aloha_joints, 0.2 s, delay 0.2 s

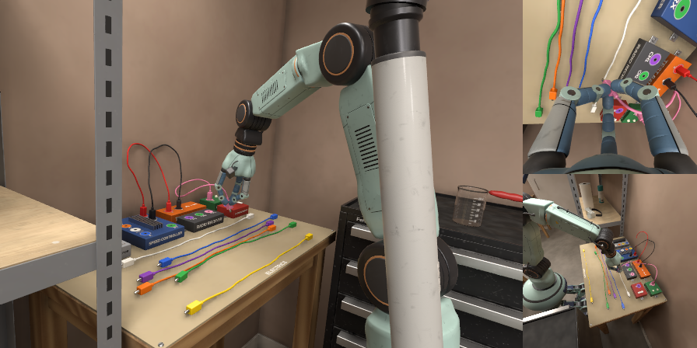R joints 22 5 101 11 49 -19, 466 -164 92, 26 -3 -97, 95 -14 26, 6, tips 0 -7 143, 12 3 146, -12 4 145. Torso joints 127. Base. Camera -112 595 356, 53 -83 -19, -83 -55 8
[0.392, 0.083, 1.768, 0.198, 0.850, -0.339, 0.04, 0.000, -0.007, 0.143, 0.012, 0.003, 0.146, -0.012, 0.004, 0.145, 0.127, 0.000, 0.000, 0.000]

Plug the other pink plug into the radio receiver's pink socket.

[0.491, 0.122, 1.872, 0.809, 0.514, -1.080, 0.00, 0.000, 0.000, 0.138, -0.007, -0.004, 0.134, 0.006, -0.003, 0.134, 0.127, 0.000, 0.000, 0.000]
